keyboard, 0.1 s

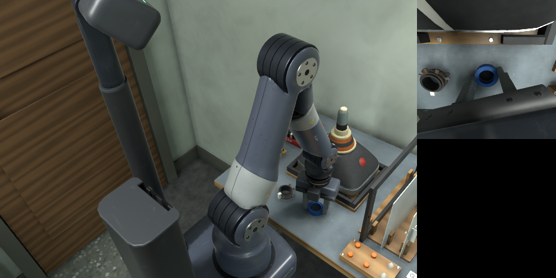R 193 946 729, 0 100 0, 88 0 -48, 45. Camera 960, -9 66 75, 99 13 0

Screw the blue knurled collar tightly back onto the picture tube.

> r13 w1 x12
